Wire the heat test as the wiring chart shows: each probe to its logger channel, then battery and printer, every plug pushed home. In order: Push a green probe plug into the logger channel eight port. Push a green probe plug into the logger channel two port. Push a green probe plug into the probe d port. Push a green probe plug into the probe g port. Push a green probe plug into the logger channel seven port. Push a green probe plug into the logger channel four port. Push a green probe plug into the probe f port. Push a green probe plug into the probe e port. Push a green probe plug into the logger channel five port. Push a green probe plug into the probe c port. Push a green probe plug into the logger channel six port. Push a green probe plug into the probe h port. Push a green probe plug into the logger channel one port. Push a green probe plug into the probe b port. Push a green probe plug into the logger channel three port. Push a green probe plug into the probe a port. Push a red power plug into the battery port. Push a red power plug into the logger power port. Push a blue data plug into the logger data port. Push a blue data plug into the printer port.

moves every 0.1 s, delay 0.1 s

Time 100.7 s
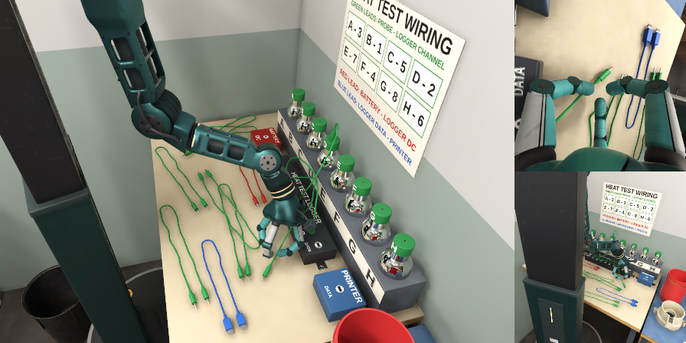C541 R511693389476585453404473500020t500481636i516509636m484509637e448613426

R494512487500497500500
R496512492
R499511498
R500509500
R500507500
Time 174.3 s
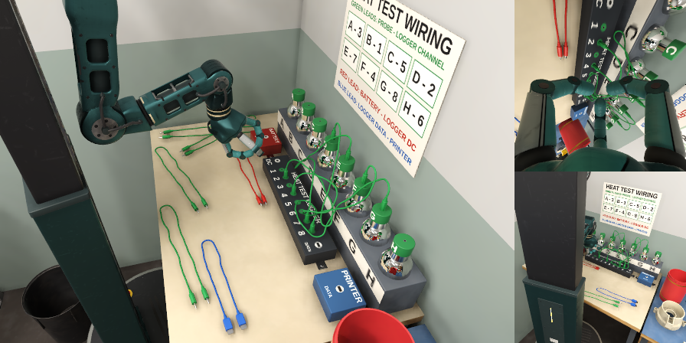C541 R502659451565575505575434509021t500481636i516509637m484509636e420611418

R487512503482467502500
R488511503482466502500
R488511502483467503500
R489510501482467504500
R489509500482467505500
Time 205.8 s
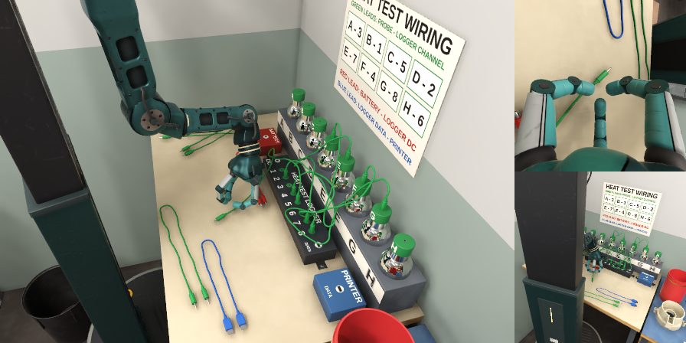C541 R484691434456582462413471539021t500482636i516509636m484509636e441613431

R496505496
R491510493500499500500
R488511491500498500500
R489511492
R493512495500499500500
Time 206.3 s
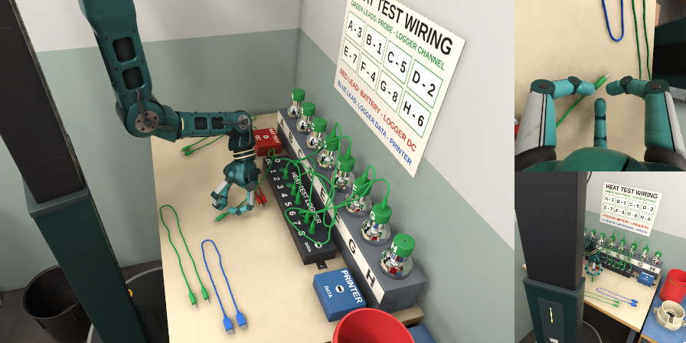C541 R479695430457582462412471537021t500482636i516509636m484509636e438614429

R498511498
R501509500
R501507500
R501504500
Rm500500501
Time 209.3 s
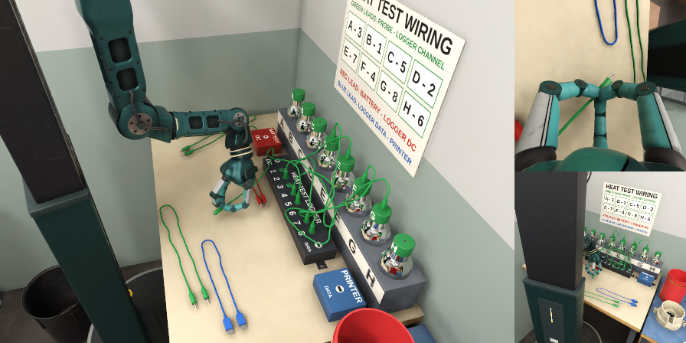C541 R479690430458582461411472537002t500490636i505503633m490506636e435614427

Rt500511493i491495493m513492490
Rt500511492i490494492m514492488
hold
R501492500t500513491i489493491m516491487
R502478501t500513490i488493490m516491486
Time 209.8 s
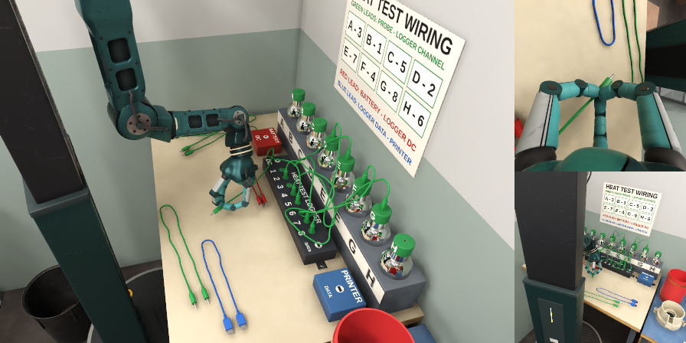C541 R479688430458582461411472537001t500490637i505503634m491505636e435614427

R505465503500501498500
R508455506501502496500t500514489i487492488m518490484
R515454511502504492500t500515489i486492488
R523458517504506487500t500515488i485492487m519489483
R529464522506508484500t500516488i485491486m519489482
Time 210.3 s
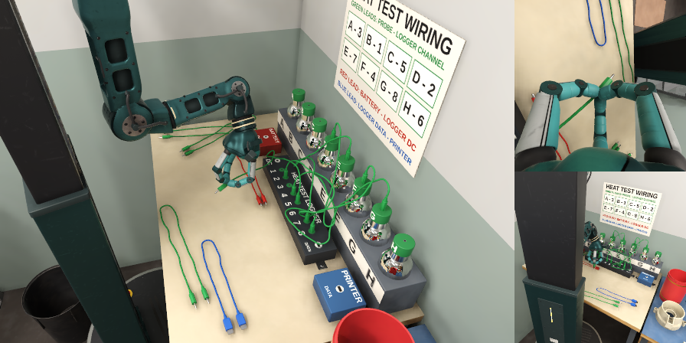C541 R486667435467588467411482541001t500490637i505503634m491505637e434614426

R532470525506510482500t500517487i484491485m520488481
R533473527506511480500t500517486m521488480
R532475528507510479500t500516488i485491486m520489482
R529475528506511479500t500516487
R526475528505512478500m520489481
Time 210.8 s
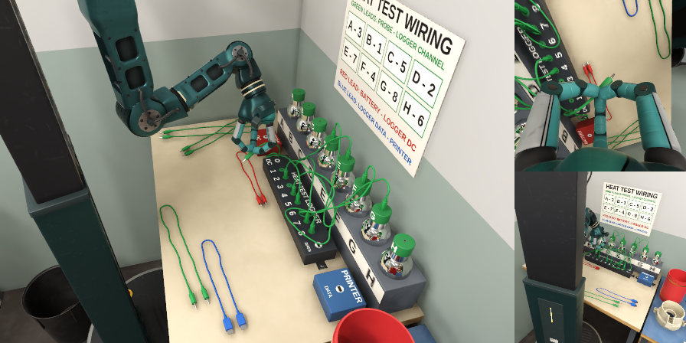C541 R504652450497598482418508557000t500490637i505503634m491505637e440613431

R525475528504512477500
R526477528503511476500
R527478527503509475500
R528479526503508475500
R529479524505508476500
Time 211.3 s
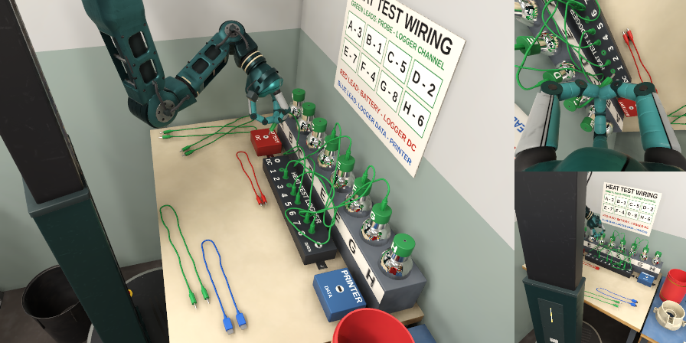C541 R521638466542590486444538574001t500490637i505503634m491505637e445613438

R530479524508508476500
R532482522511508476500
R534487519514509478500
R537496516513508482500
R538508513509505488500
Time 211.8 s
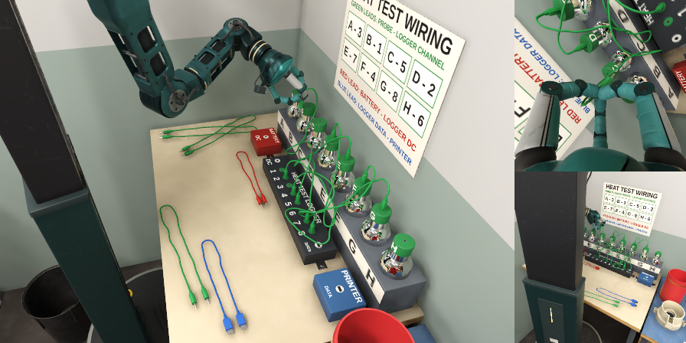C541 R538631476570571493470538587001t500490637i505503634m491505637e451610446

R533517509506503494500t500517486i483490484m521488479
R523522506t500519484i481489481m523487476
R513518503501500499500t500521482i479488478m525486473
R505508501t500522481i478488477m526485472
R500502499t500521482i480488479m525486474
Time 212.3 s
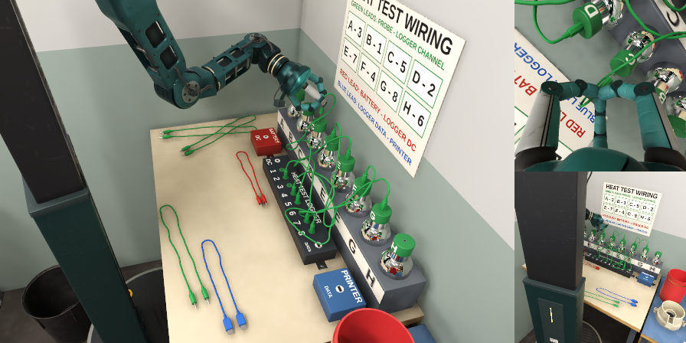C541 R549639480574567495474535590000t500490638i505503634m491505638e457608450

Rt500517486i483490484m521488479
Ri484491485m520488480
hold
hold
hold
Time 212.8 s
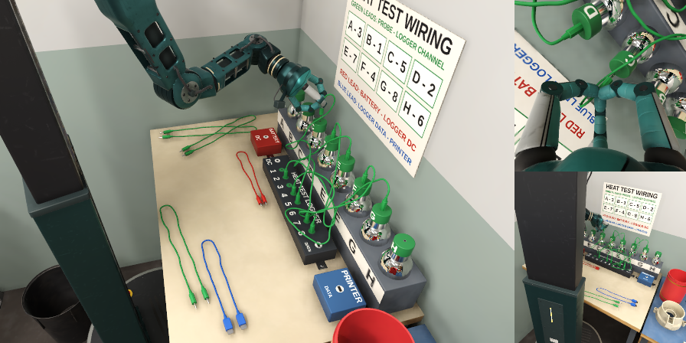C541 R549639480574567495474535590000t500490638i505503635m491505638e457608450

R499502502498500497500
R499505504496500494500
R499507503497500495500
R500507501
R500508500
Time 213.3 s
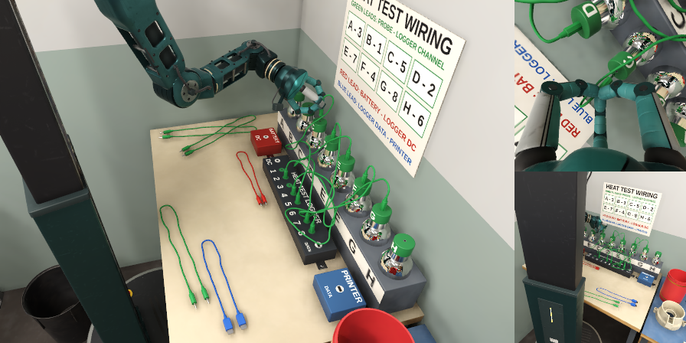C541 R549642480578562493477540589000t500490638i505503635m491505638e456608451

R500508500
R499508499t500518486i483490484m521488479
Rt500520484i481489481m523486476
Rt500521481i479488477m525485472
R501508500499500502500t500522480i478487476m526485471
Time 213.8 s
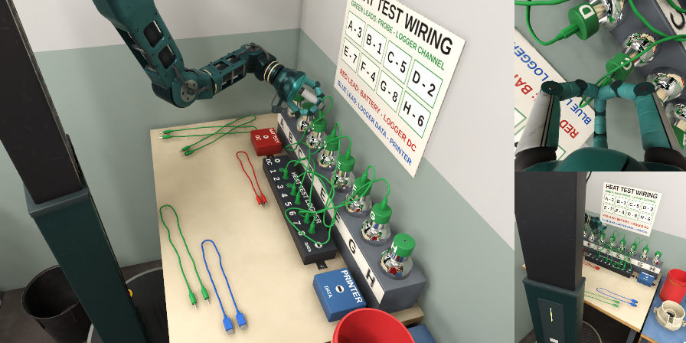C541 R548642481579561493477540589000t500490638i505503634m491505638e456608451

hold
R501507499
R501505499
R501502499
hold
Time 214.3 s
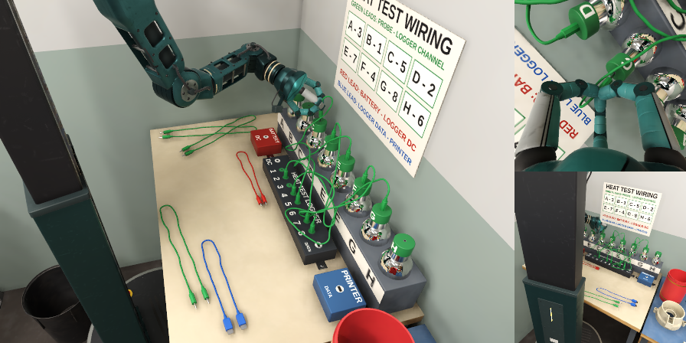C541 R549642480578562492477540589000t500490638i505503634m491505638e457608451

hold
hold
R499499500
R500496500
R501494500t500521482i479488478m525486473
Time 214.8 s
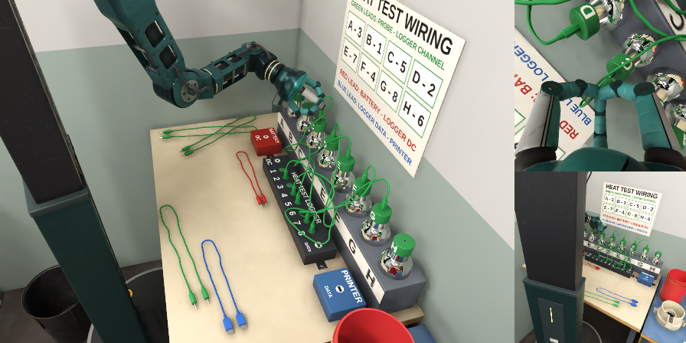C541 R549641480578562492477540588000t500490638i505503634m491505638e456608451

R500494500t500518486i483490484m521488479
Rt500517486i484491485m520488480
hold
hold
hold
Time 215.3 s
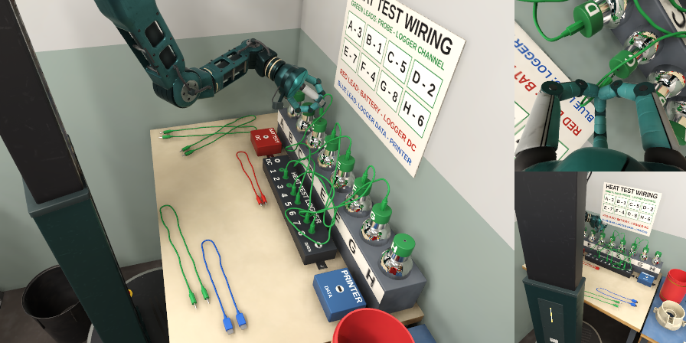C541 R549640480578562492477540589000t500490638i505503635m491505638e456608451

R501501498502500502500
R502502497503500504500
R501503497503500503500
R500505499
R500508500
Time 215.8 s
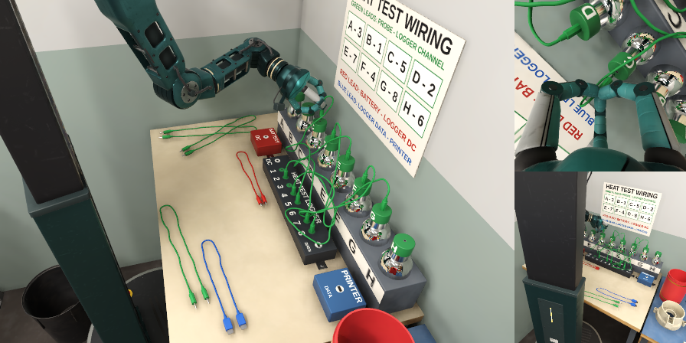C541 R549642480575566495475536590000t500490638i505503635m491505638e457608450

R500509500
R500506500
Rt500518485i483490483m521488478
Rt500520483i481489480m523486475
Rt500521481i479488477m525485472
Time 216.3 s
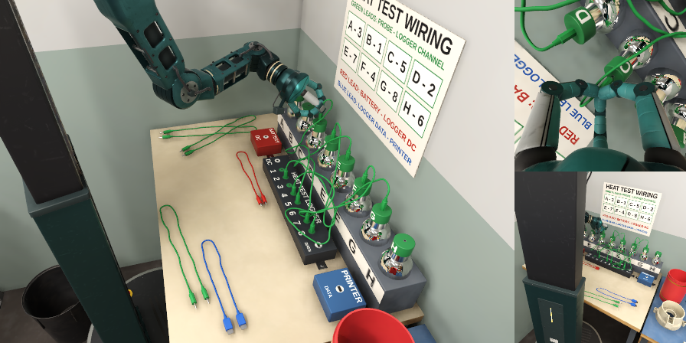C541 R549643479576565495475536590000t500490638i505503635m491505638e457608450

R500502500t500522480i478487476m526485471
R500505500
R500509501
R500512501
R500514500
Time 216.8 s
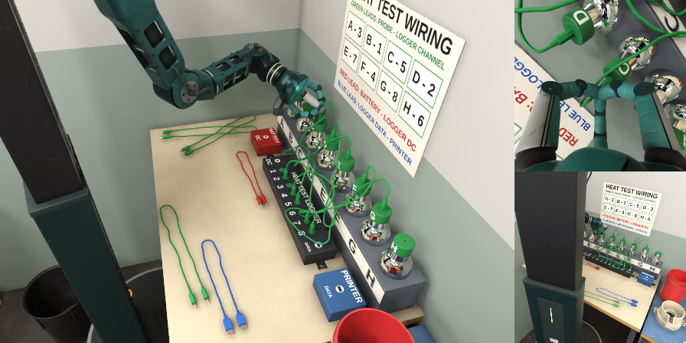C541 R549645480576565495476536590000t500490638i505503634m491505638e457608450

R501513500
hold
R500506500
R500502500
R501499500
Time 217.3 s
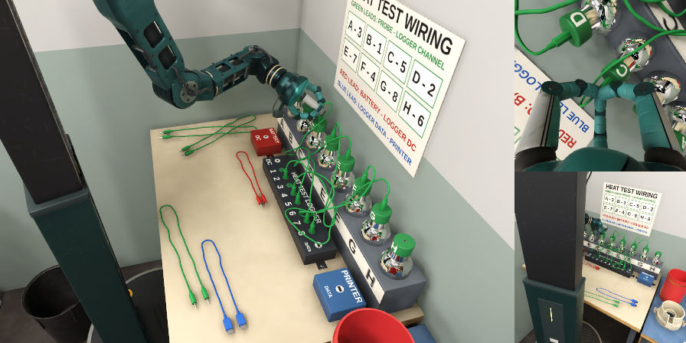C541 R549645480576565495475536590000t500490638i505503634m491505638e457608450

R500498500
R500497500
hold
hold
Rt500520482i480489479m524486474
R500498501t500509490i491495490m513492485
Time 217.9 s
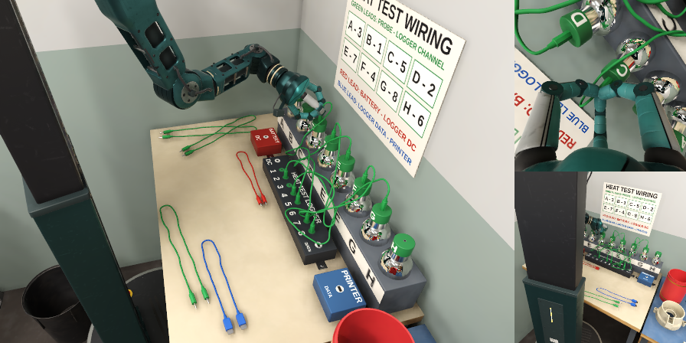C541 R549645480575566495475536590000t500490638i505503635m491505638e457608450

Rt500496497i506503500m499501496
Rt500491499i511506502m493504499
Rt500490500i512507503m492505499
Ri508505502m493504501
Rt500498500
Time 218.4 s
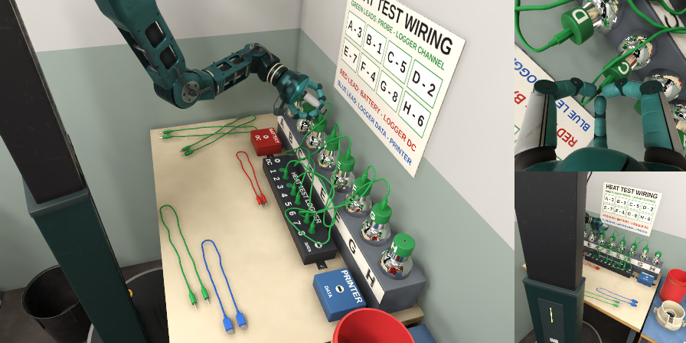C541 R549644480576565495475536590018t500482637i514508636m485508636e457608450

Rt500501500m500500501
hold
hold
R500500499
hold
R495493500
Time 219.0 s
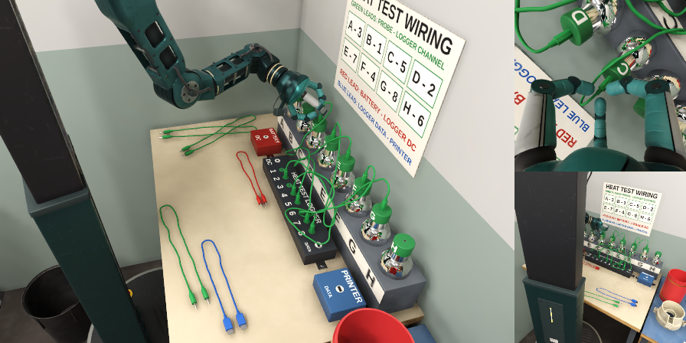C541 R549645480575566495475536590020t500482637i516509636m484509637e457608450

R487482500501501499500
R481475494505504499500
R478473485511508499500
R477476475516512499500
R478481468520515498500
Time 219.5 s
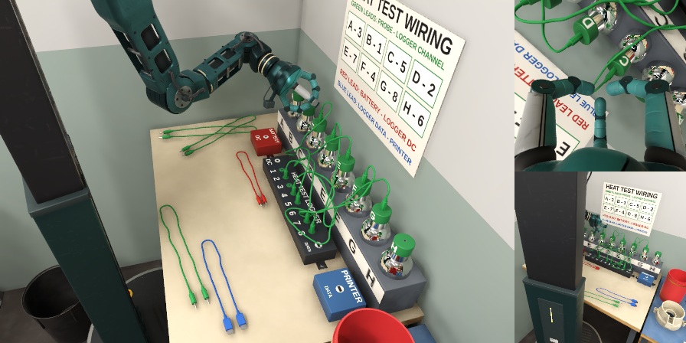C541 R539633474576565496485522596020t500482637i516509636m484509637e450611444

R480487464523516498500
R481491462523516499500
R482496460523517500500
R483502459522518501500
R485508459521518501500
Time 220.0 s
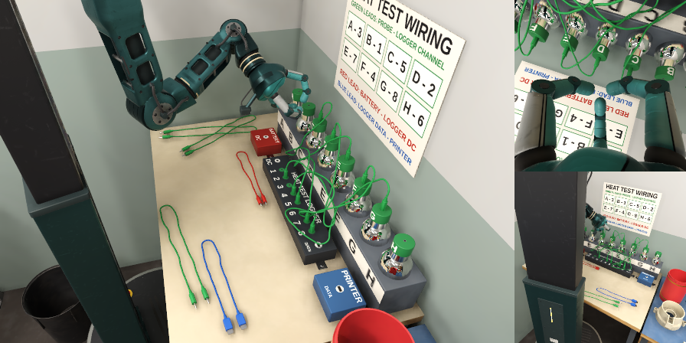C541 R530629455576565501513484598020t500482637i516509636m484509637e441613431

R486513460520518502500
R486517461520518502500
R486521463519519502500
R484523465519520502500
R483524467518521502500
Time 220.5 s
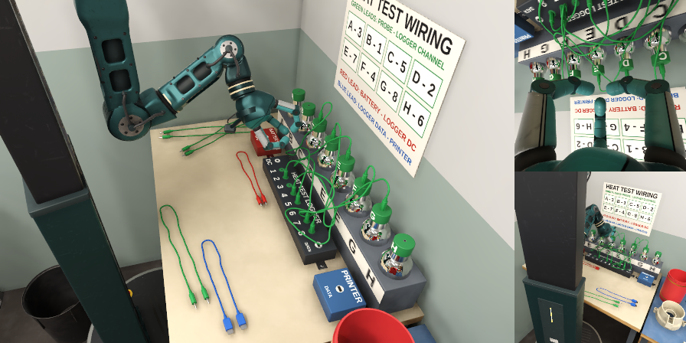C541 R522638434574567500544451575020t500482637i516509636m484509637e428613425

R483524469518521502500
R482524471518522501500
R480524473517524501500
R479523474516525501500
R478520475516525500500
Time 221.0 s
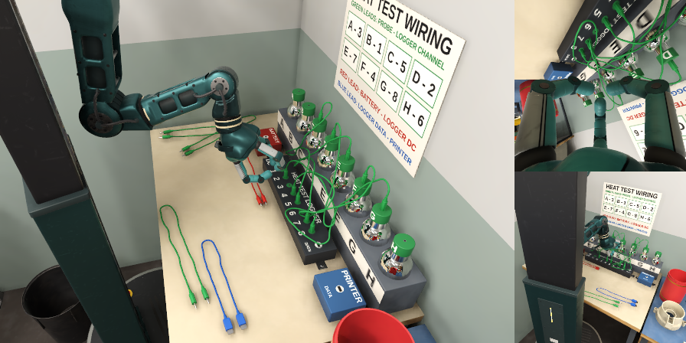C541 R512651418571570492568434530020t500482637i516509636m484509637e418612429

R476519476515526499500
R477518477514527499500
R477518477513528499500
R477517476512529499500
R478516476512529498500
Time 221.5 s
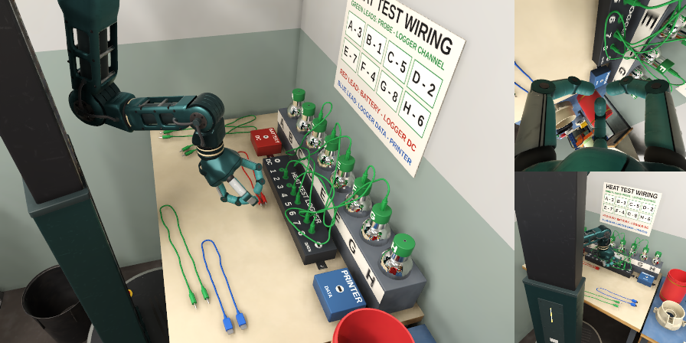C541 R500661404565573477569431476020t500482637i516509636m484509637e413610438

R478517477512529498500
R478517477512529497500
R478516478511529496500
R479516479511530495500
R479516480511530495500
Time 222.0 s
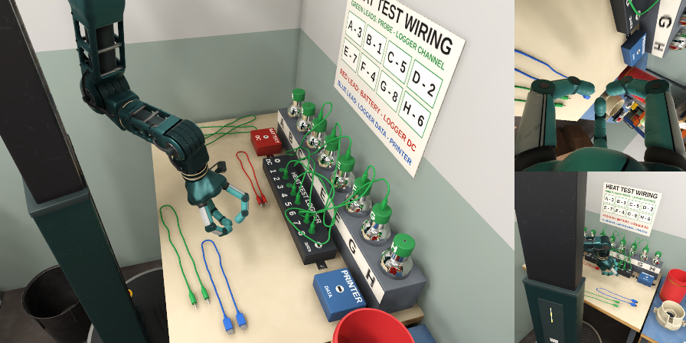C541 R486671390551577460533440427020t500482637i516509636m484509637e418609448

R479516480510530494500
R478516481510531493500
R478515483510530492500
R478515483509530492500
R478516484509530492500
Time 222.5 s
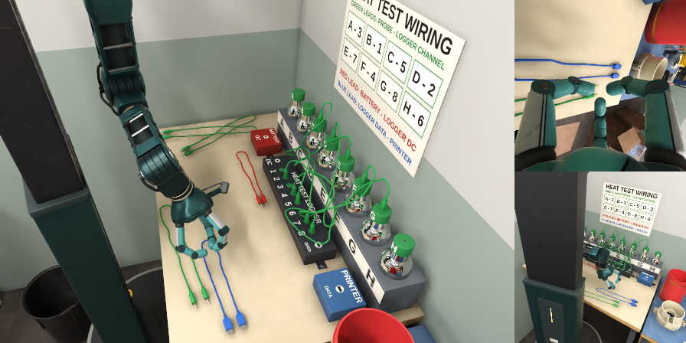C541 R476679381537579452484454413020t500482637i516509636m484509637e427609453

R478517486508528492500
R480517488506525493500
R484517490505521494500
R489517492503515495500
R493513494502509497500
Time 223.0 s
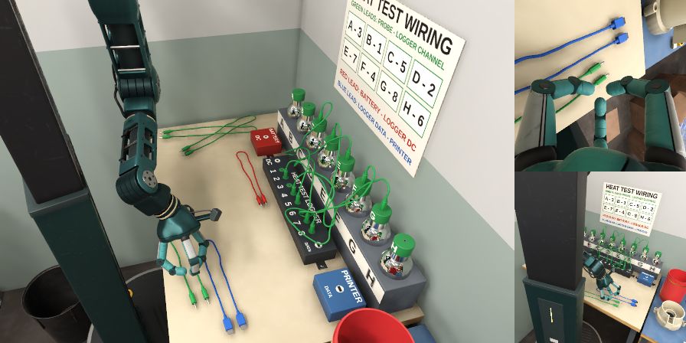C541 R465688374524582448441470425020t500482637i516509636m484509637e435610451

R497507498
hold
hold
R500499500
R500500495497500507500
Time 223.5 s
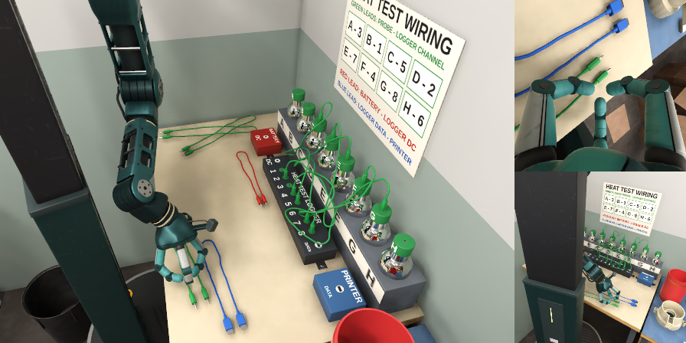C541 R464691373523582447436472428020t500482637i516509636m484509637e435611450

R501501487493499519500
R503501481489499526500
R504500478487499528500
R503501483490499522500
R502503491495500511500
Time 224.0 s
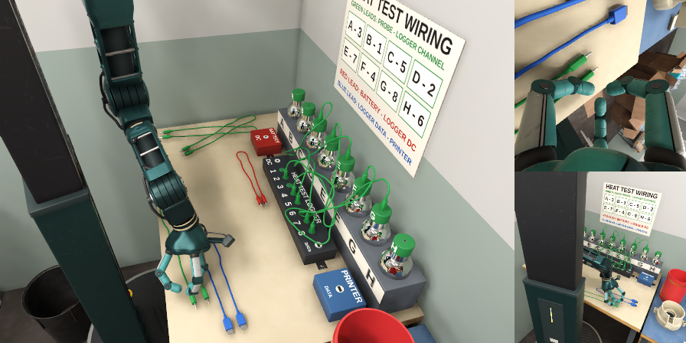C541 R464691364492574433457437436020t500482637i516509636m484509637e428612442

R500507499
R499508501
R501506503
R504503505
R506502506
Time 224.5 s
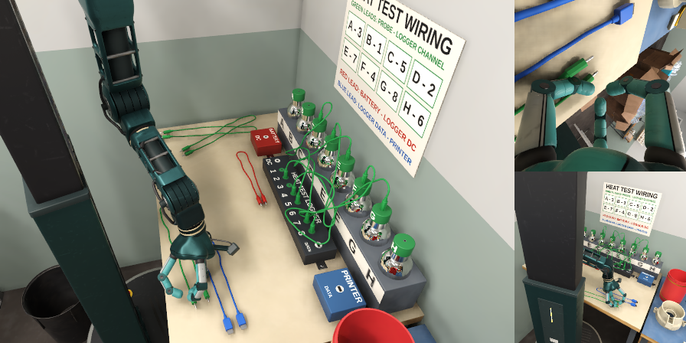C541 R465694364489573432458435437020t500482637i516509636m484509637e428612440

R507502507
R505503506502500496500
R501504504505500488500
R497505502508500482500t500499500
R496506502508499481500
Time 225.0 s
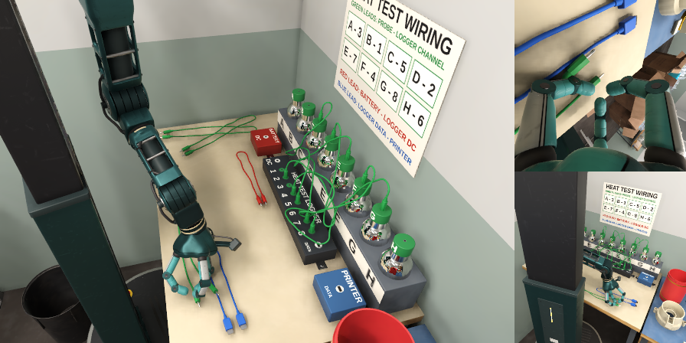C541 R467696367501578438449447432020t500482636i516509636m484509637e429612443

R497506501508499481500
R498506501508500481500t500499501
R498505500506500485500
R499505500503500493500
hold
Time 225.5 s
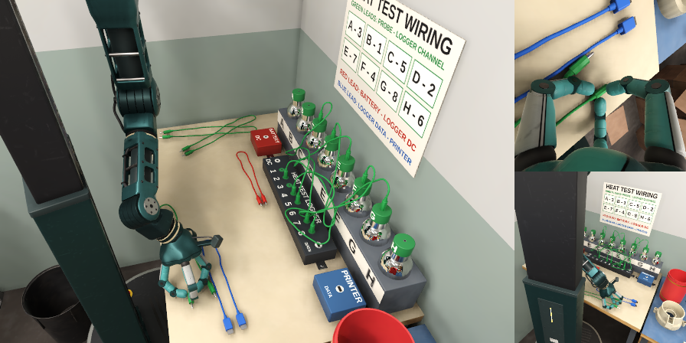C541 R466699367524582448437472427020t500481637i516509636m485509636e435613441

hold
Rm499501500
hold
hold
hold
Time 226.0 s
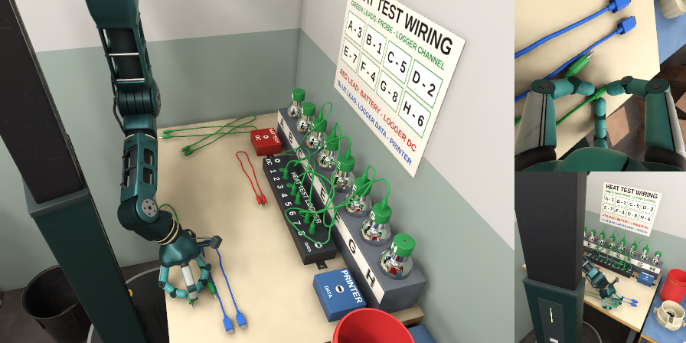C541 R466699367524582448438471427020t500481637i516509636m485509636e435613441

R499501500500506500500m498501501
R498500500500510500500t500500499
R498501501500508500500
R499502501
R500503501t500500501m498501501
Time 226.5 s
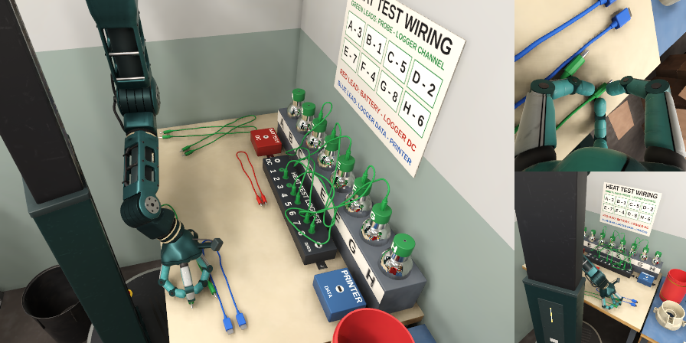C541 R465699367518582445431471434020t500482636i516509636m485509636e435612443

Rt500500501
Rm498501502
hold
Rt500503500i498499500m500500501
Rt500505500i496498500m503498501
Rt500505500
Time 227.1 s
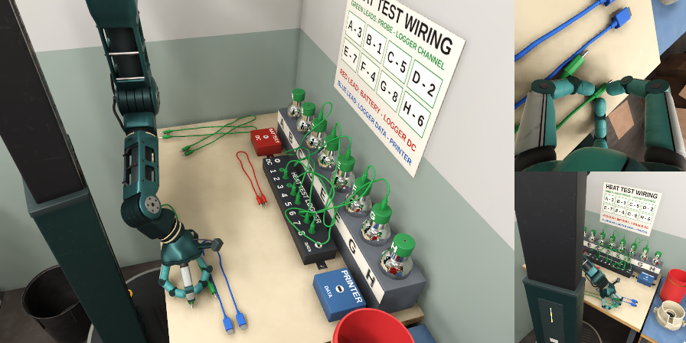C541 R465699367518582446431471434018t500483637i515509636m485509636e435612443

Rt500504500i496498500m504498500
Rt500504500i496498500m504498500
Rt500499500i496498501m500500499
Rt500499499i496498500m500500499
Ri496498500m500500499
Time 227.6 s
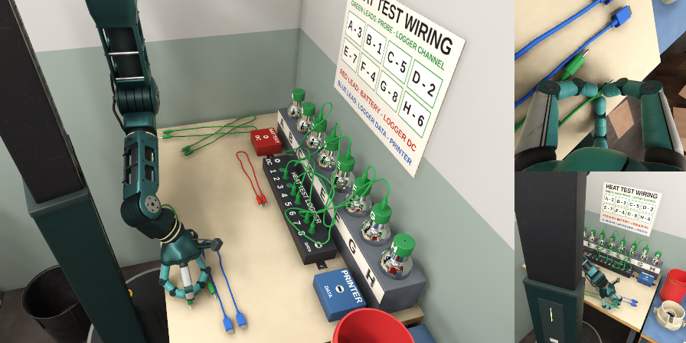C541 R465699367518582446431471434011t500486637i510506637m486508636e435612443

Rt500502499i499499499m502499499
Rt500504498i496498497m504497498
Rt500504498m505497497
Rt500505497i496498497
Rm506496497
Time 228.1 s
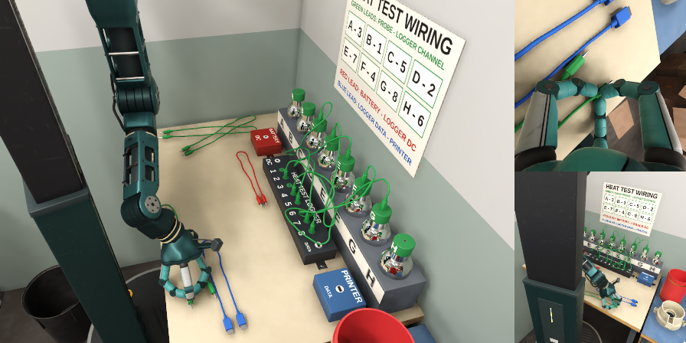C541 R465699367518582445431471434008t500486637i507504634m486508636e435612443

Rt500506497m507496496
Rt500506496m508495495
R501502501t500507495i499499500m509495494
R501499501i498499500m509494494
R501496501t500508494m510493493
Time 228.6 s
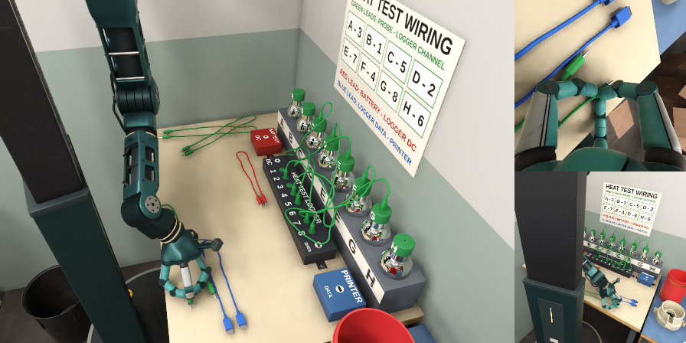C541 R465699367518582446431471434007t500487637i505503633m486508636e435612443

R500493500t500509494m511493492
R500491500t500509493i498499499m511492491
R500489500t500510492i498499499m512492490
R500486500i497498499m513491489
R500485500t500511491m513491488
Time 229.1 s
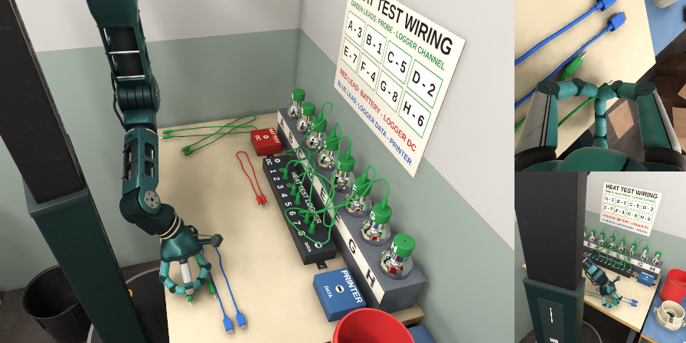C541 R465693368518582446431472434006t500487637i504502633m486508637e434612446

R500486500m514490488
R500491500t500512490m515489486
Ri497498499m515489486
Rt500513489m516488485
Ri496498499m516488484
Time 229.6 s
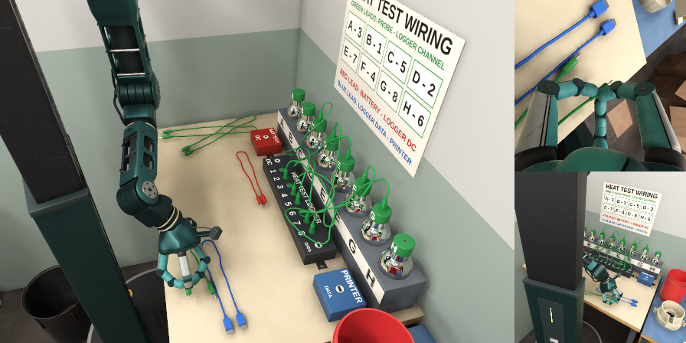C541 R465690368518582446430472434005t500487637i503502633m486508637e434611447

R500501499t500514488m517487483
R500506499i496498499m518487482
R500511500t500515487i495498499m518486482
R500513501t499515486m519486481
R500513500t499516486i495497499m519485480
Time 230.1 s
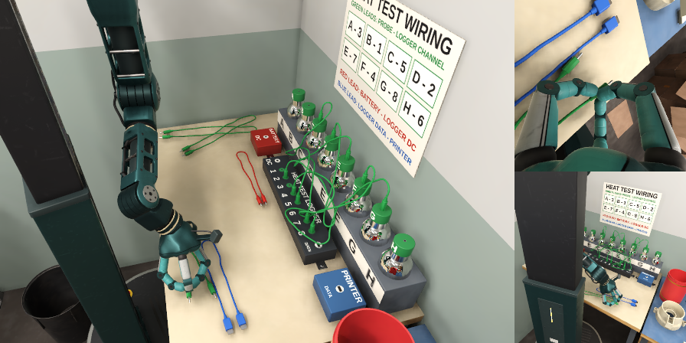C541 R465693367518582446430472434005t500487637i503502633m486508637e434612446

R500514500t499516485m520485479
R500513500m520485479
R500508500t499517485i495498500m520485479
Ri496498500m520485478
Rt499517484i496498500m520484478
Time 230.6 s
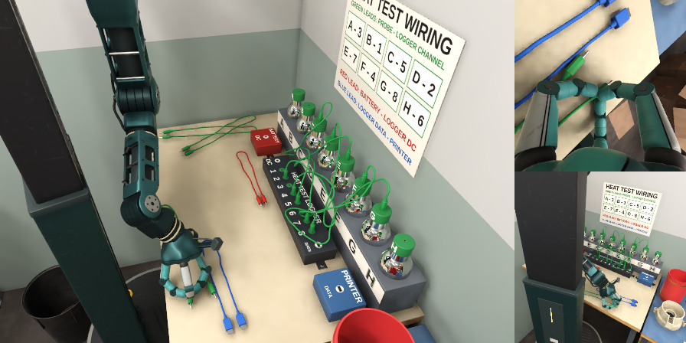C541 R465699367518582446431472434005t500487637i503502633m486508637e435612443

Rt499517484i496499501m520484478
Rt500513488i497499501m516488484
Rt500505496i499500500m506495495
Rt500499500i501500500m499500500
Rt500498500m499501500
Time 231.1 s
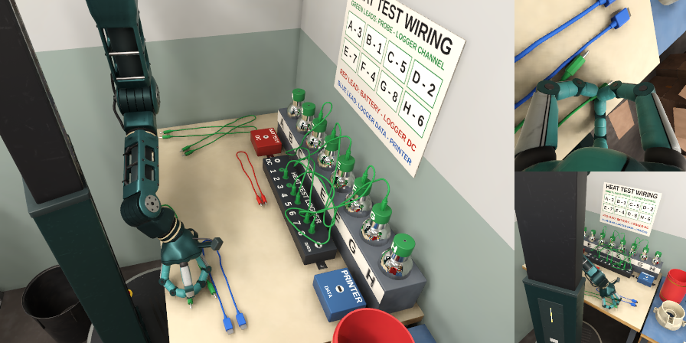C541 R465698367518582446430472434006t500487637i504502633m486508637e435612443

Rt500498500i502501500m498501500
Rt500497500i503502500m497502500
Rt500495500i509505502m496503500
Ri510506503m498501500
Rt500498500m500500499
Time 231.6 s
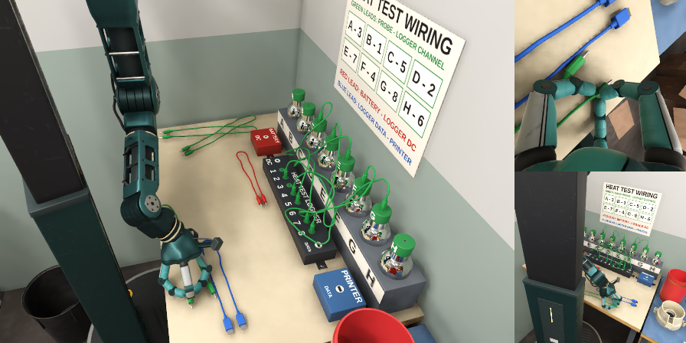C541 R465698367518582446430472434018t500482637i511506634m482510637e435612443

Ri505503502m502499500
hold
Rt500500499
hold
hold
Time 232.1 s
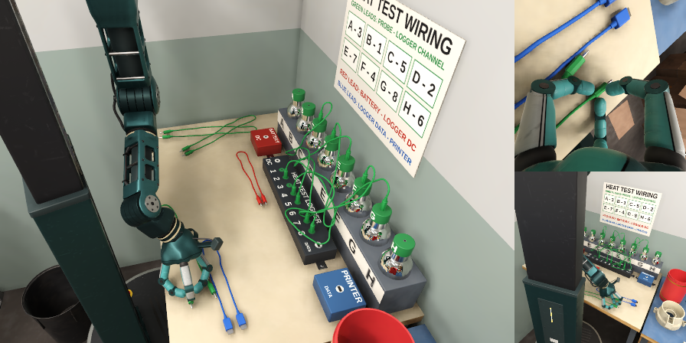C541 R465698367518582446430472434020t500481636i515509636m484509637e435612443

hold
hold
R500499501
R499495503500498500500
R498491507500496500500
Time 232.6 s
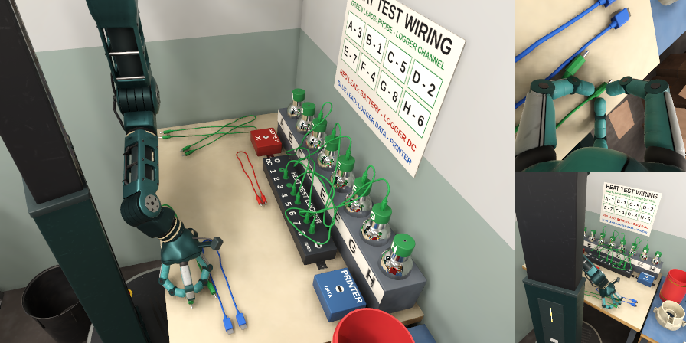C541 R465698368519582446431472433020t500481636i515509636m484509637e435612444

R498488508500495500500
R498488508500495500500
R498488508500496500500
R498489507500496500500
R499493505
